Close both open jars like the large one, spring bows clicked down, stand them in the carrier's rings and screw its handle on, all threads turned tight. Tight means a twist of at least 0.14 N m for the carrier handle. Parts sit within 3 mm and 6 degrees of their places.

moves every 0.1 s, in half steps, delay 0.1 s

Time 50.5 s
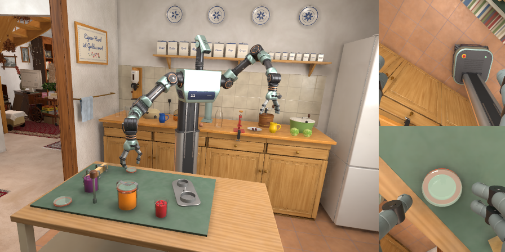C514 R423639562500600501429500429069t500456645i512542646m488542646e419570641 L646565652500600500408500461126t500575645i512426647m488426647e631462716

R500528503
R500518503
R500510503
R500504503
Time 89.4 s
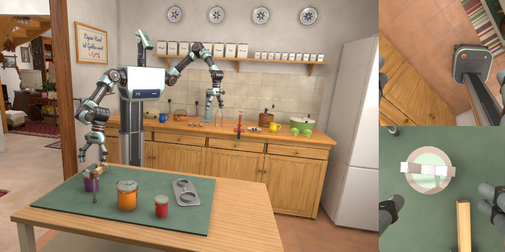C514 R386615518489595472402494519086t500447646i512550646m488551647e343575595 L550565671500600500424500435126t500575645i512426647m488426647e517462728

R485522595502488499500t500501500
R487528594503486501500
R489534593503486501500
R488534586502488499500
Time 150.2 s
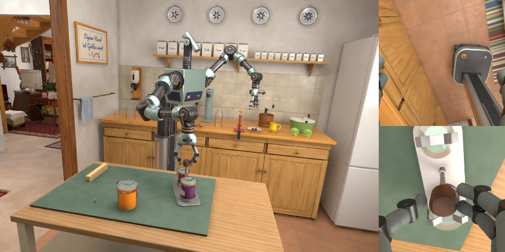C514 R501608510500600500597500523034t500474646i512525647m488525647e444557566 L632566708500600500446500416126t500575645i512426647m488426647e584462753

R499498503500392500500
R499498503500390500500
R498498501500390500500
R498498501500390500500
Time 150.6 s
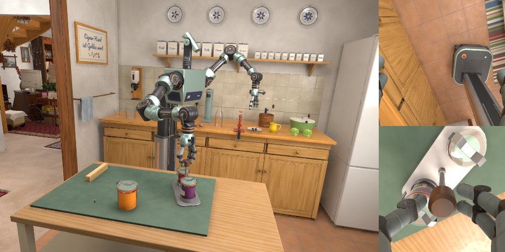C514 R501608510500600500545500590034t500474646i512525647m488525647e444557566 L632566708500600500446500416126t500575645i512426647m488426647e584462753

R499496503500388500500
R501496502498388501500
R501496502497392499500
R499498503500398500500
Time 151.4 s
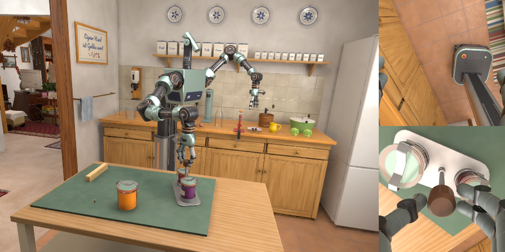C514 R501608510500600500441500581034t500474646i512525647m488525647e445558566 L632566708500600500446500416126t500575645i512426647m488426647e584462753

R499498503500502500500t500505500i500496500m500495500
R499498503500504500500t500506500i500495500
R499498503500508500500t500506500i500495500m500495500
R499498503500510500500t500502499i500498500m500499500
R499498503500516500500t500506498i500497499m500497499
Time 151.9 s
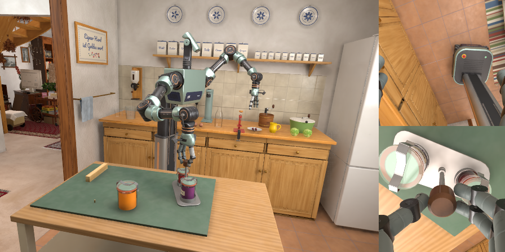C514 R502608510500600500444500583027t500477646i512521647m488521647e445558566 L632566708500600500446500416126t500575645i512426647m488426647e584462753

R497498503500528500500t500512495i500493497m500491497
R497498503500560500500t500518493i500488496m500487495
R497496503498592501500
R497496505498608501500t500517494m500487496
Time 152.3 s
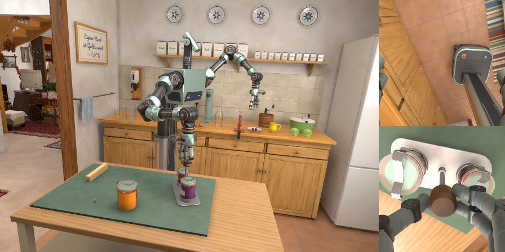C514 R502609509500600500473500596023t500479645i512519646m488520646e445558566 L632566708500600500446500416126t500575645i512426647m488426647e584462753

R497496505500610500500
R497496505499612498500
R497496505499612498500
R497496505500612500500
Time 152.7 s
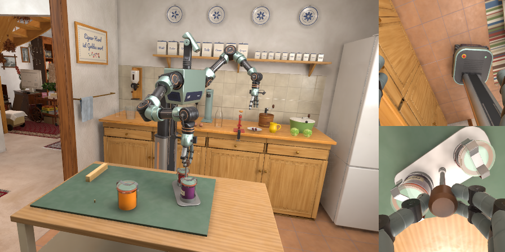C514 R501608510500600499551500586023t500479645i512519646m488520646e444557566 L632566708500600500446500416126t500575645i512426647m488426647e584462753

R499496504500612500500
R499496504500612500500
R499496504500612500500
R499496504500612500500
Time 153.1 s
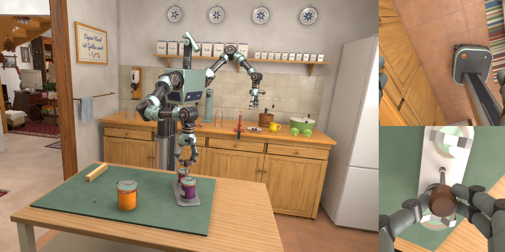C514 R501608510500600500597500523023t500479645i512519646m488520646e445558566 L632566708500600500446500416126t500575645i512426647m488426647e584462753

R499496503500610500500
R499496503499612498500
R499496503499612498500
R499496503500612500500
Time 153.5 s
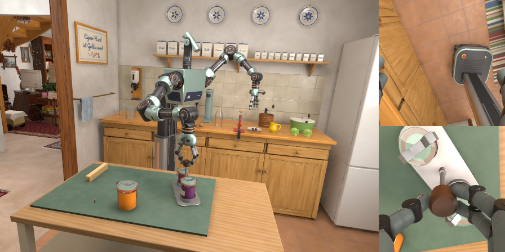C514 R502608510500600500584499445023t500479645i512519646m488520646e444558566 L632566708500600500446500416126t500575645i512426647m488426647e584462753

R499496503500610500500
R499496503500612500500
R499496503500614500500
R498496501500614500500
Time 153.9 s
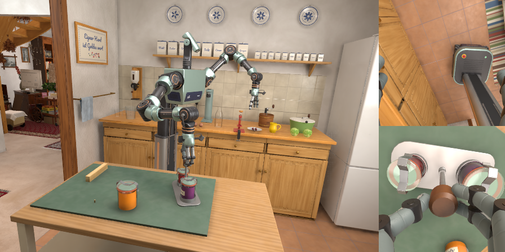C514 R502609510500600500518500402023t500479645i512519646m488520646e445558566 L632566708500600500446500416126t500575645i512426647m488426647e584462753

R498496501500610500500
R498496501500612500500
R498496501500614500500
R496496501500612500500
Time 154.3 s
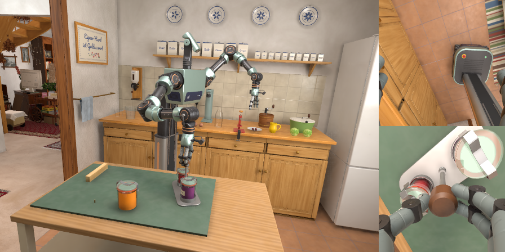C514 R502609510500600500442500418023t500479645i512519646m488520646e445558566 L632566708500600500446500416126t500575645i512426647m488426647e584462753

R496496501499612498500
R496496501500612500500
R497496503500612500500
R497496503500614500500
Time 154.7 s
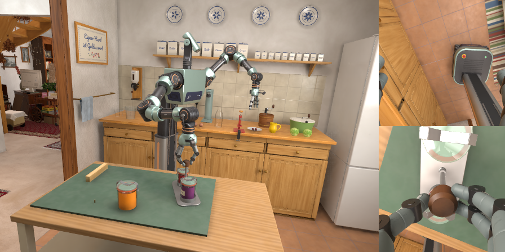C514 R502609510500600500401500485023t500479645i512519646m488520646e445558566 L632566708500600500446500416126t500575645i512426647m488426647e584462753

R497496503500606500500
R497496503500566500500
R497496503500524500500
hold
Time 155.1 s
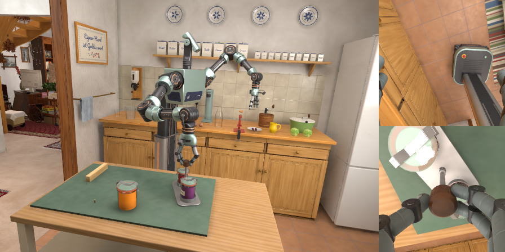C514 R502609510500600500409500542023t500479645i512519646m488520646e445558566 L632566708500600500446500416126t500575645i512426647m488426647e584462753

hold
R497496503500496500500t500508497i500495498m500493498
R497496503500490500500t500499500i500499500m500499500
R497496505498474501500t500499500i500502500m500502500
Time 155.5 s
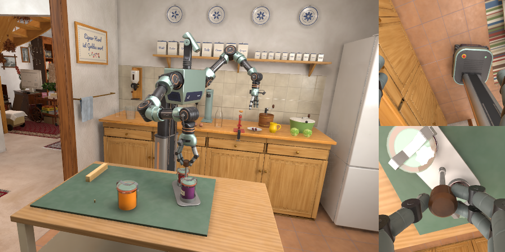C514 R502609510500600500409500541024t500478645i512519646m488520646e445558566 L632566708500600500446500416126t500575645i512426647m488426647e584462753

R497496505498452501500t500498500i500503500m500503500
R499496503500424500500t500497500i500504500m500504500
R499498503500404500500m500504500
R499498504500394500500
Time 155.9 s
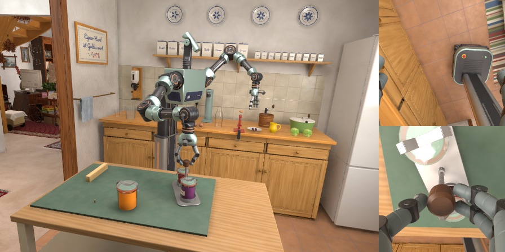C514 R502608510500600500400500502030t500475646i512522646m488523646e445558566 L632566708500600500446500416126t500575645i512426647m488426647e584462753

R499498504500390500500i500502500
R499496503500390500500i500502500
R499498503500390500500
R497498503500390500500
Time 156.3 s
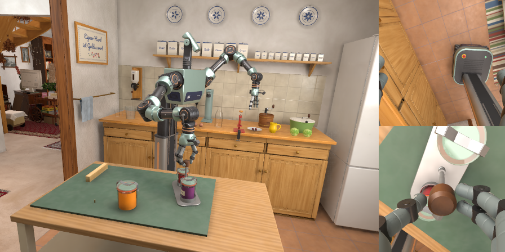C514 R502608510500600500436500424034t500474646i512524646m488525646e445558566 L632566708500600500446500416126t500575645i512426647m488426647e584462753

R497498505500390500500
R497496503500388500500
R497498503500390500500
R497498503500392500500
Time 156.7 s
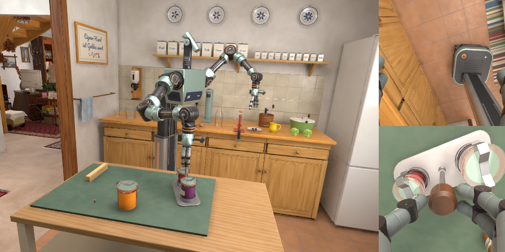C514 R502608510500600500509500400034t500474646i512525646m488525646e445558566 L632566708500600500446500416126t500575645i512426647m488426647e584462753

R497498503500390500500
R497498503500390500500
R499498503500390500500
R499498503500390500500
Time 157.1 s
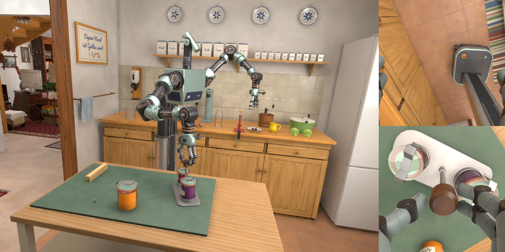C514 R501608510500600500577500436034t500474646i512525646m488525646e444558566 L632566708500600500446500416126t500575645i512426647m488426647e584462753

R499498503500388500500
R497498503500390500500
R497496503498392501500
R496496501498392501500
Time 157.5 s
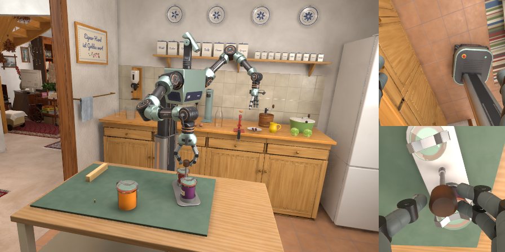C514 R501608510500600500599500511034t500474646i512525646m488525646e444557566 L632566708500600500446500416126t500575645i512426647m488426647e584462753

R498498501500390500500
R498498501500390500500
R499498503500390500500
R499498503498392501500
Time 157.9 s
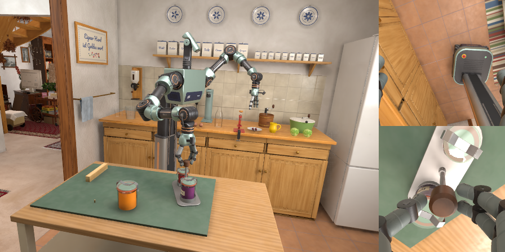C514 R501608510500600500562500579034t500474646i512525646m488525646e444557566 L632566708500600500446500416126t500575645i512426647m488426647e584462753

R501498502498390501500
R499498503498392501500
R499498503501390502500
R499496503501390502500
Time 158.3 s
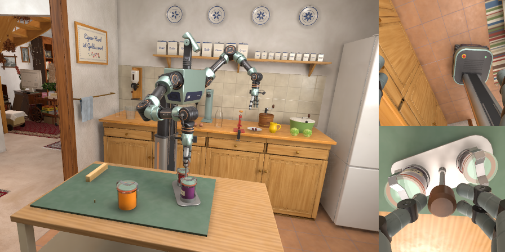C514 R501608510500600499487501599034t500474646i512525646m488525646e444558566 L632566708500600500446500416126t500575645i512426647m488426647e584462753

R501496502500396500500
R501496502500432500500
R499498503
hold
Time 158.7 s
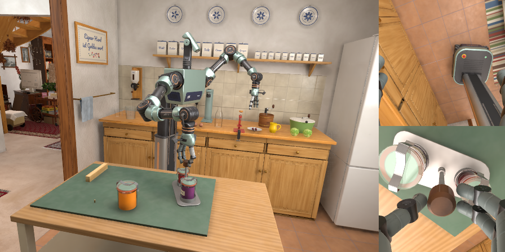C514 R502608510500600500441500581034t500474646i512525646m488525646e445558566 L632566708500600500446500416126t500575645i512426647m488426647e584462753

hold
hold
R498498501499502498500t500505500i500497500m500496500
R498498501499504498500i500496500m500495500
R499498503500506500500t500506500
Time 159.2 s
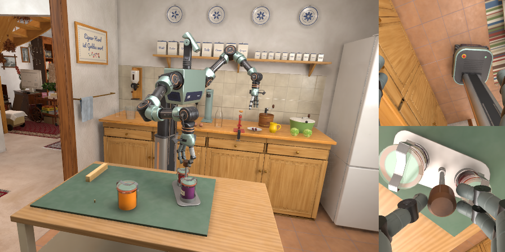C514 R502608509500600500443500582029t500477646i512523646m488523647e445558566 L632566708500600500446500416126t500575645i512426647m488426647e584462753

R497498505500510500500t500501499i500496500m500495500
R497498503500516500500t500502499i500501500m500499500
R497498503500528500500t500508497i500496499m500495498
R499498503500560500500t500516495i500492498m500491497
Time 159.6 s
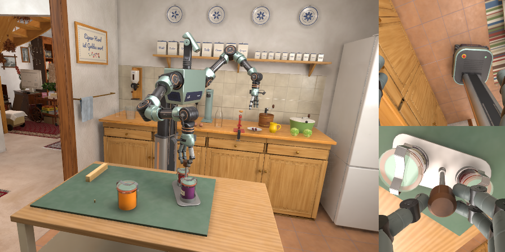C514 R502608510500600500450500587027t500477646i512521646m488521647e445558566 L632566708500600500446500416126t500575645i512426647m488426647e584462753

R499498503500592500500t500519493i500488496m500487495
R497496503500608500500i500490497
R497496503500614500500i500489496m500486495
R497496503499610498500
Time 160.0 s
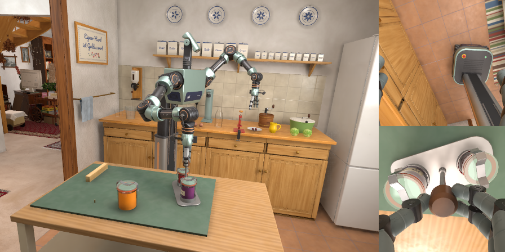C514 R501609509500600500523500597023t500480645i512519646m488520646e445558566 L632566708500600500446500416126t500575645i512426647m488426647e584462753

R497496503499612498500
R497496503500612500500
R499496503500614500500
R499496503500612500500
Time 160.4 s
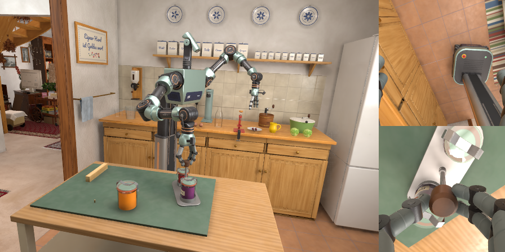C514 R501609510500600500581500559023t500480645i512519646m488520646e444558566 L632566708500600500446500416126t500575645i512426647m488426647e584462753

R499496503500610500500
R499496503500610500500
R499496503499610498500
R499496503499610498500
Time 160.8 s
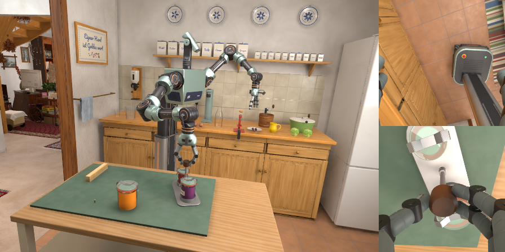C514 R501609510500600500596500473023t500480645i512519646m488520646e444558566 L632566708500600500446500416126t500575645i512426647m488426647e584462753

R499496503500612500500
R498496501500610500500
R498496501500612500500
R498496501499614498500
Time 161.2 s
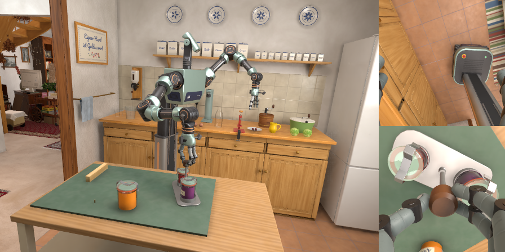C514 R502609510500600500547500412023t500480645i512519646m488520646e445558566 L632566708500600500446500416126t500575645i512426647m488426647e584462753

R498496501499612498500
R498496501500610500500
R498496501500610500500
R498496501500610500500
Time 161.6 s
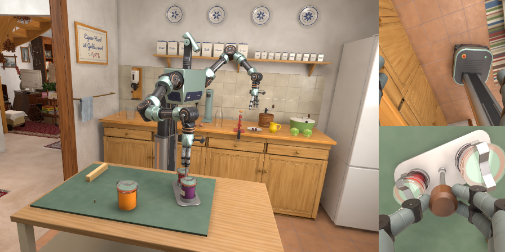C514 R502609510500600500469500405023t500480645i512519646m488520646e445558566 L632566708500600500446500416126t500575645i512426647m488426647e584462753

R496496501499614498500
R496496501499610498500
R496496501500612500500
R496496501500610500500
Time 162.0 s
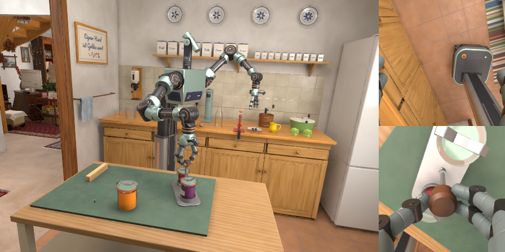C514 R502609510500600499410500457023t500479645i512519646m488520646e445558566 L632566708500600500446500416126t500575645i512426647m488426647e584462753

R496496501500612500500
R496496501500610500500
R496496501500604500500
R496496501500568500500
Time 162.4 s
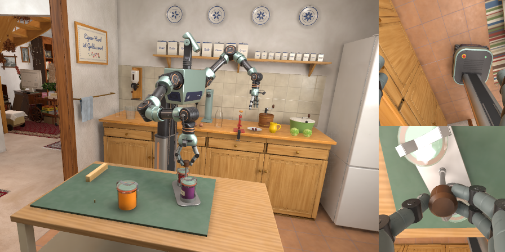C514 R502609509500600500403500525023t500480645i512519646m488520646e445558566 L632566708500600500446500416126t500575645i512426647m488426647e584462753

hold
R497496503
hold
Rt500513496i500492498m500490497
R497496503499496498500t500504499i500497499m500496499
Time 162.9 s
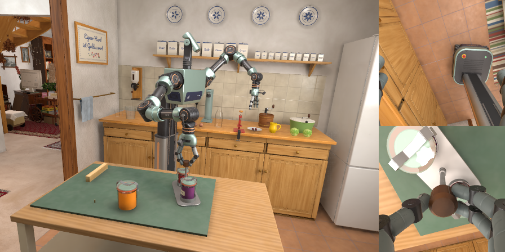C514 R502609509500600500410500544023t500479645i512519646m488520646e445558566 L632566708500600500446500416126t500575645i512426647m488426647e584462753

R497496503499490498500t500499500i500501500m500501500
R497496503500474500500t500498500i500502500m500502500
R497498503500452500500t500497500i500504500m500504500
R499498504500424500500
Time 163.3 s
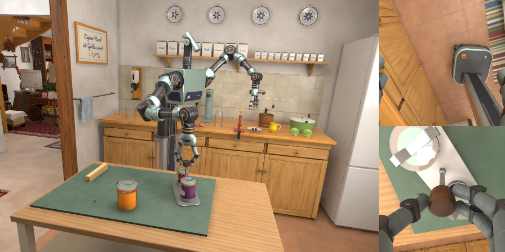C514 R502609509500600499405501532028t500476646i512520646m488522646e445558566 L632566708500600500446500416126t500575645i512426647m488426647e584462753

R499498504500404500500t500499499
R499498504500392500500t500499499i500501500
R497496505500392500500
R497496505498392501500
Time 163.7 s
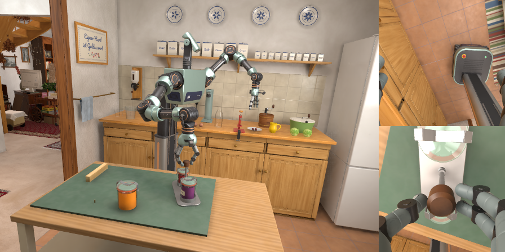C514 R502609510500600500411500454032t500474645i512523646m488524646e445558566 L632566708500600500446500416126t500575645i512426647m488426647e584462753

R499498503498392501500i500501500m500501500
R499498503500388500500
R497498505500390500500i500502500
R497498503500390500500t500499501i500501501
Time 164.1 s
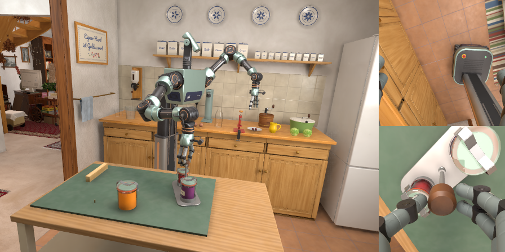C514 R502608510500600500471500404034t500474645i512524646m488525646e444558566 L632566708500600500446500416126t500575645i512426647m488426647e584462753

R497498503500392500500
R497498503500388500500
R497498503498388501500
R499498503500388500500
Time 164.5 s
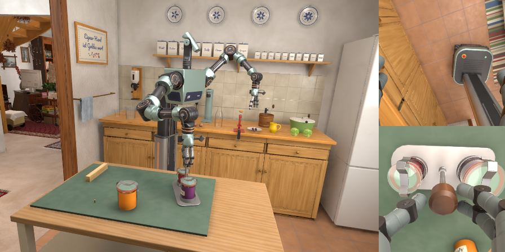C514 R501609510500600500547500412035t500473646i512525647m488525646e444558566 L632566708500600500446500416126t500575645i512426647m488426647e584462753

R499496503500390500500
R499496503500392500500
R496498501498390501500
R496498501500390500500
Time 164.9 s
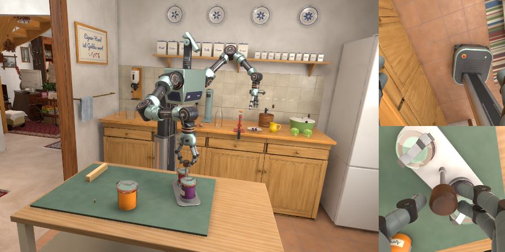C514 R501609510500600500596500473035t500473646i512525647m488525646e444558566 L632566708500600500446500416126t500575645i512426647m488426647e584462753

R497498503500392500500
R499498503500392500500
R498498501498390501500
R498498501500390500500
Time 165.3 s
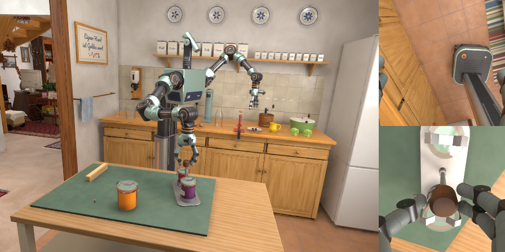C514 R501609510500600500587500549035t500473646i512525647m488525646e444558566 L632566708500600500446500416126t500575645i512426647m488426647e584462753

R499498503500390500500
R499498503500388500500
R499496503497390499500
R499496503499390498500
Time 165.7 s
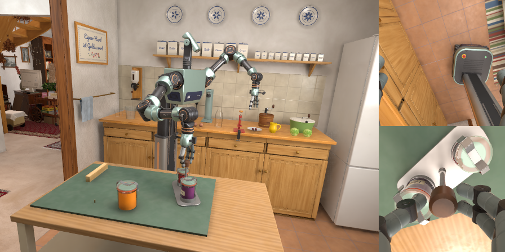C514 R501609510501600500526500597035t500473646i512525647m488525646e444557566 L632566708500600500446500416126t500575645i512426647m488426647e584462753

R499498503500390500500
R501498502498392501500
R501498502498396501500
R499498503500434500500
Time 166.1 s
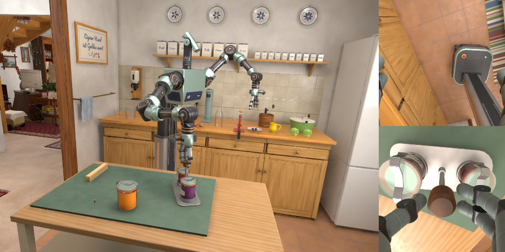C514 R501609510500600500451501587035t500473646i512525647m488525646e445558566 L632566708500600500446500416126t500575645i512426647m488426647e584462753

R499498503500474500500
hold
hold
R499496503500504500500t500505500i500495500m500496500
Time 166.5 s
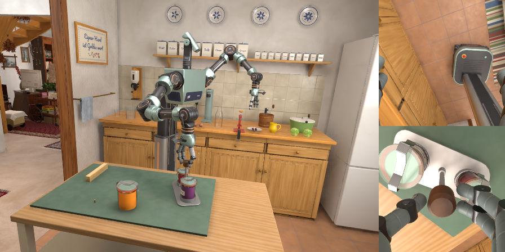C514 R501609510500600500441500581035t500473646i512525647m488525646e445558566 L632566708500600500446500416126t500575645i512426647m488426647e584462753

R499496503500506500500t500506500i500494500m500495500
R499498503500508500500t500506500
R499498503500508500500t500501500i500496500m500495500
R497498503500516500500t500505498i500497499m500498499
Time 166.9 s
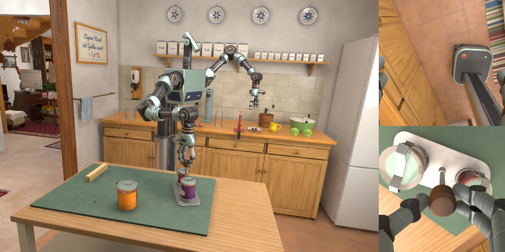C514 R502608510500600500445500584026t500477646i512520647m488521647e445558566 L632566708500600500446500416126t500575645i512426647m488426647e584462753

R497498503500528500500t500512496i500492497m500493498
R497498503500560500500t500518493i500489496m500489496
R499498503500592500500i500489496
R497496503500608500500t500518493i500488496m500487496
